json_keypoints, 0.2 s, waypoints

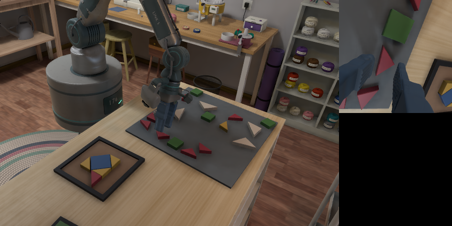R 517 -214 58, -3 -29 -96, -11 -95 30, 34. Base. Camera 874 -935 676, -34 75 -57, 89 45 6
{"arm": {"points": [521.0, -179.2, 172.4, 520.0, -188.7, 49.8, 513.8, -240.2, 65.8]}, "base": [0.0, 0.0, 0.000]}

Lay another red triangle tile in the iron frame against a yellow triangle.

{"arm": {"points": [521.0, -183.3, 160.0, 520.0, -192.8, 37.3, 513.8, -244.2, 53.4]}}
